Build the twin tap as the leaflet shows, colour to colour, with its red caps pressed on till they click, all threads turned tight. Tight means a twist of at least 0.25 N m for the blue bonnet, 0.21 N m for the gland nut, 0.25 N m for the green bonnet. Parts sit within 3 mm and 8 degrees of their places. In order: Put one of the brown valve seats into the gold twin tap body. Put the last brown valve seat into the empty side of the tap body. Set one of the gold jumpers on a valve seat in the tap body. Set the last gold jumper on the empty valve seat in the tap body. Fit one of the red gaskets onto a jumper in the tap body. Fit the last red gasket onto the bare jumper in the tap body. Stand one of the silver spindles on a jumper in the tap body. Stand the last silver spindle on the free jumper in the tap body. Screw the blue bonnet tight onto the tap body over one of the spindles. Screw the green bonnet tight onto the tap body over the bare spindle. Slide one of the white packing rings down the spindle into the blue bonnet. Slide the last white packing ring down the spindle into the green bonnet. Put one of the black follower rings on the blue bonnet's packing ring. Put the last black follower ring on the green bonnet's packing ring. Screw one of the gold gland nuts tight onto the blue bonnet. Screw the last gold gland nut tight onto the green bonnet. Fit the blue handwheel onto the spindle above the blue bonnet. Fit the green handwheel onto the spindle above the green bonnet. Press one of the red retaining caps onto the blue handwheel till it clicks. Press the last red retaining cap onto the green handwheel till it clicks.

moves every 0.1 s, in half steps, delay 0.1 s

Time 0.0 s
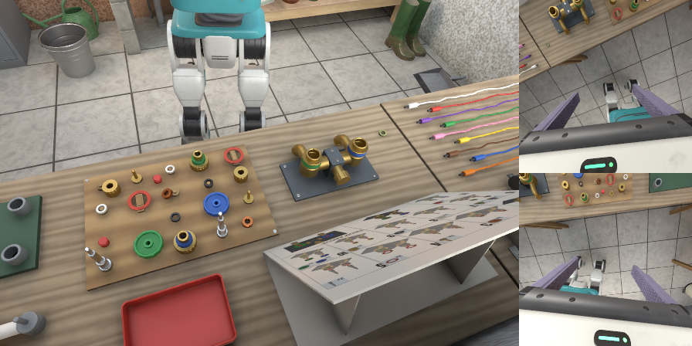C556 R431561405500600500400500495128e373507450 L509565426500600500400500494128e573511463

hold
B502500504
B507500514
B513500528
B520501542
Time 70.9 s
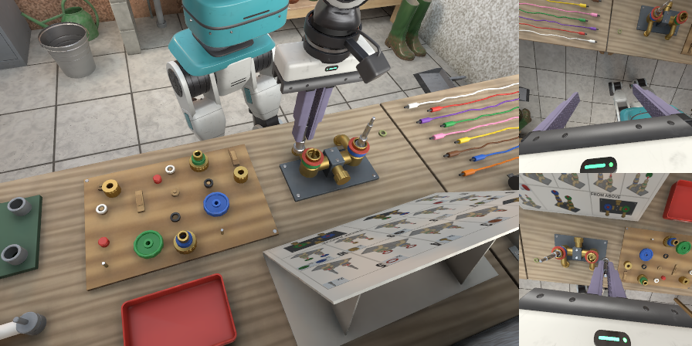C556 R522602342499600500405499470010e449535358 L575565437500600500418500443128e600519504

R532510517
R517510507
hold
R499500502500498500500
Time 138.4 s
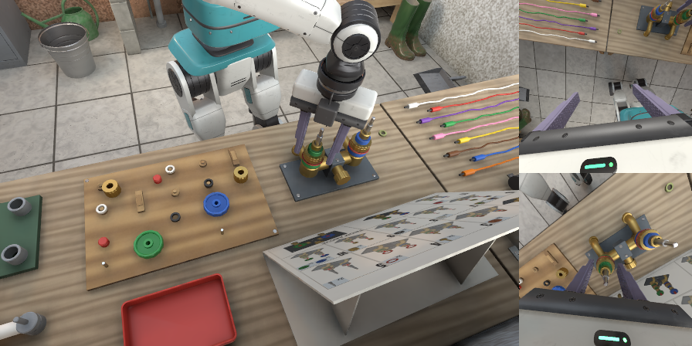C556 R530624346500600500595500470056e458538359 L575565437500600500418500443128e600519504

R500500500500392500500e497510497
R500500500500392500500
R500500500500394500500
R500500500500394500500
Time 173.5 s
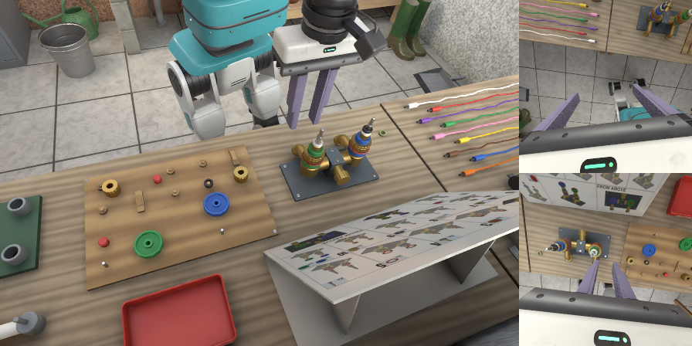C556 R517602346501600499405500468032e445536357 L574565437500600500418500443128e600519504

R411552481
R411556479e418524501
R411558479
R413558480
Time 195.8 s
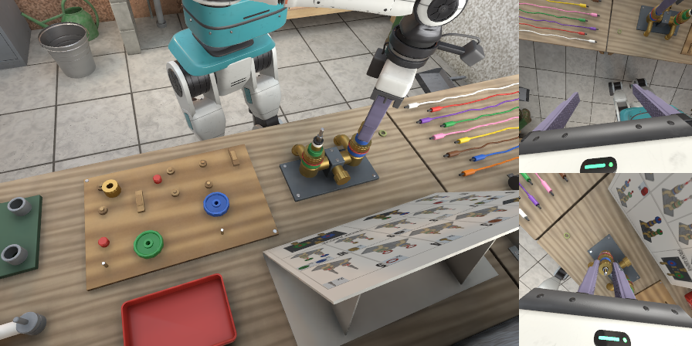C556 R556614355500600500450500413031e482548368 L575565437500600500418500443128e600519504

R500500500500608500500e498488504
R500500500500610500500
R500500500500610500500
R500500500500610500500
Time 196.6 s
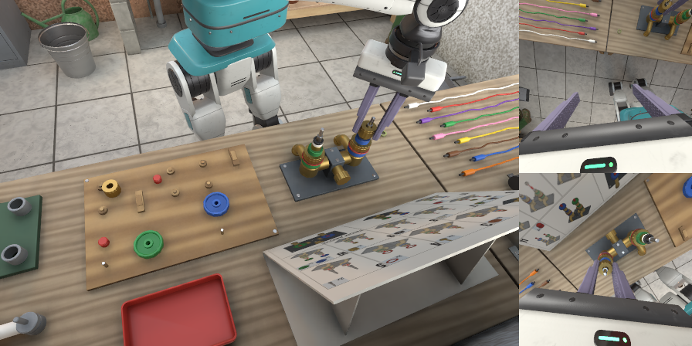C556 R556614355500600500415500552031e482545369 L574565437500600500418500443128e600519504

R503500499500610500500e500486506
R503500499498610499500
R503500499498610499500
R503500499500610500500
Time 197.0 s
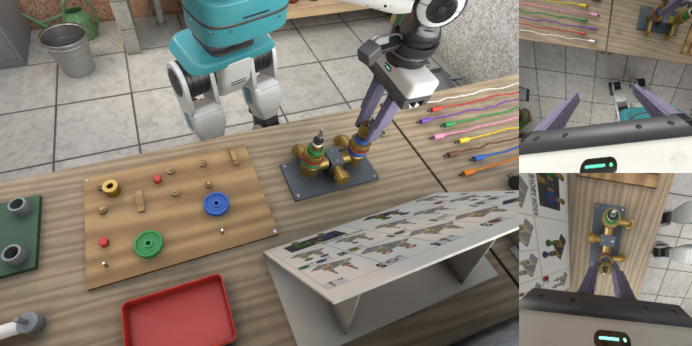C556 R556614355500600500480500598031e482543370 L574565437500600500418500443128e600519504

R503500499498610499500
R503500499498610499500
R503500497500610500500
R503500497498610499500
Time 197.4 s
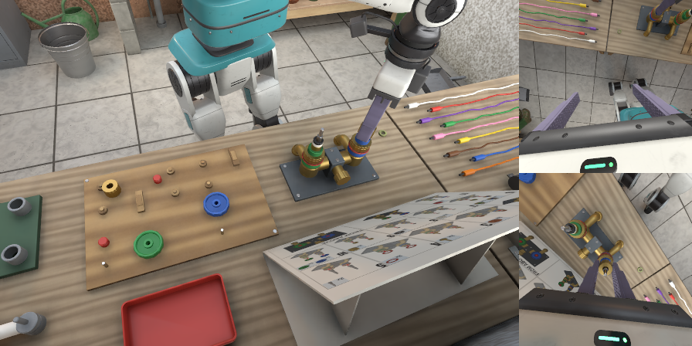C556 R556614355500600500558500581031e482541370 L574565437500600500418500443128e600519504

R503500497498610499500
R502500496500610500500e509484510
R502500496500610500500
R502500496497610501500
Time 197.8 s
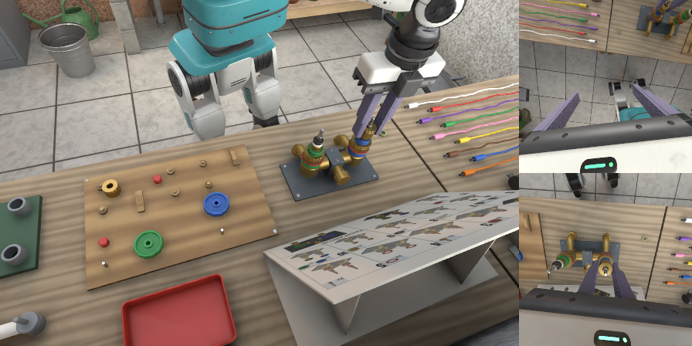C556 R556615355500600501599500513031e483539372 L574565437500600500418500443128e600519504

R502500496497610501500
R502500496499610502500
R501500498499610502500
R501500498499610502500
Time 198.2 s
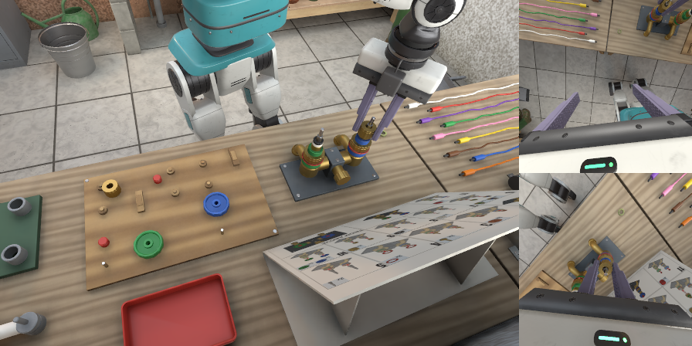C556 R556615355500600500577500436031e484536373 L574565437500600500418500443128e600519504

R499500497499610502500
R499500497500586500500
R499500497500542500500
hold
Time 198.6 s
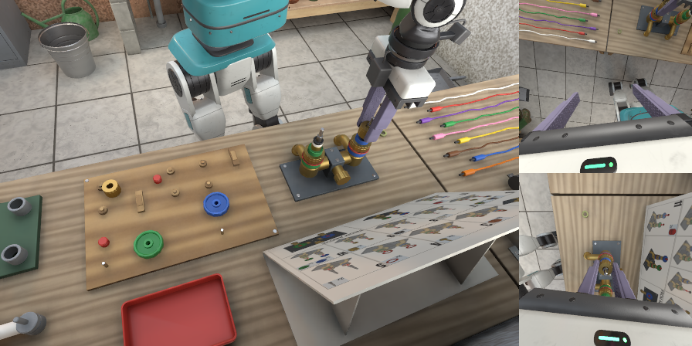C556 R556615355500600500512500401031e484534375 L575565437500600500418500443128e600519504

hold
R501500498500500500513
hold
hold
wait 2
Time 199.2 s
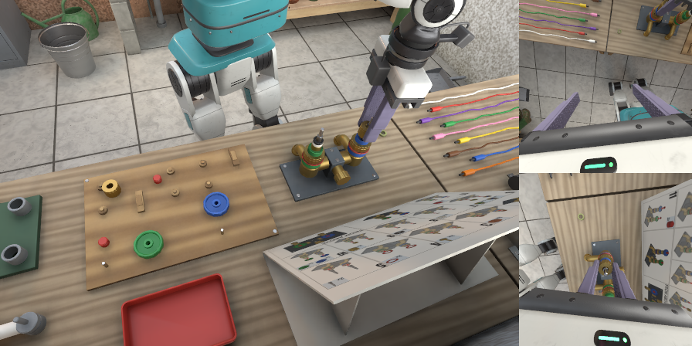C556 R556615355500600500507500400031e485534375 L574565437500600500418500443128e600519504

hold
R499500502500492500500
R499500502500456500500
R500500500500416500500
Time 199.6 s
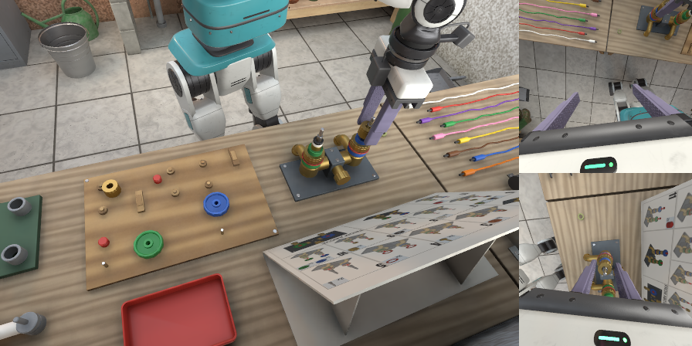C556 R556615355500600500509500400044e485534375 L575565437500600500418500443128e600519504

R500502500500396500500
R500500500500392500500
R500500500499392502500
R500500500500392500500
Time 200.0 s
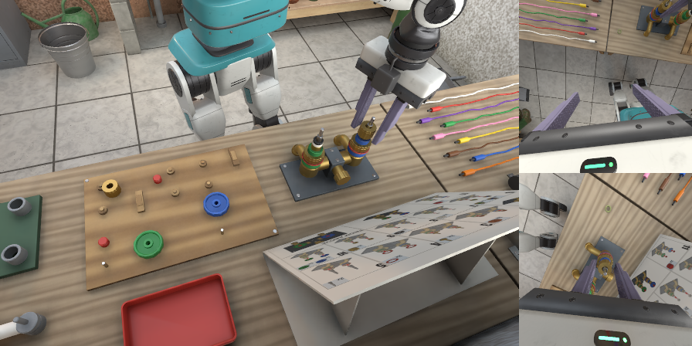C556 R556615355500600500572500430044e484537373 L575565437500600500418500443128e600519504

R500500500500392500500e497504497
R500500500500394500500
R500500500500394500500
R500500500500392500500
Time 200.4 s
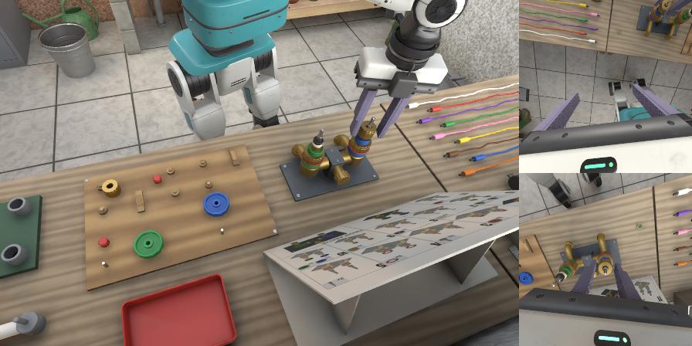C556 R556615355500600500600500503044e483538372 L574565437500600500418500443128e600519504

R501500498500392500500
R500500500500392500500
R500500500500392500500
R500500500500394500500
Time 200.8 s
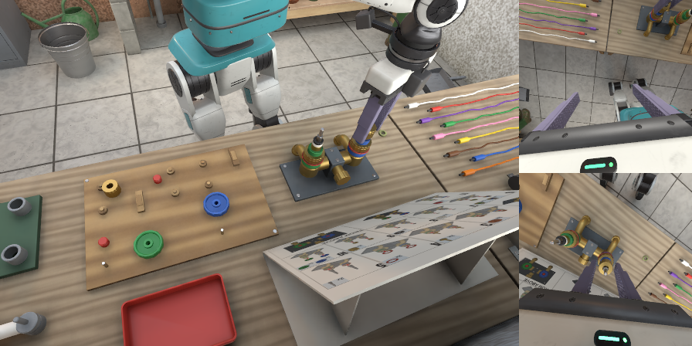C556 R556615355500600500567500575044e483541371 L575565437500600500418500443128e600519504

R500502500500394500500
R500500500502392501500
R500500500500392500500
R500500500500392500500
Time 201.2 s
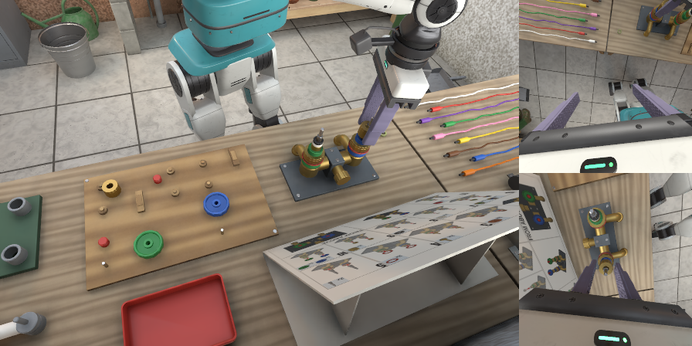C556 R556615355500600500492500600044e482544370 L575565437500600500418500443128e600519504

R500500500500392500500e498500499
R500500500500394500500
R500500500500394500500
R500502500502392501500
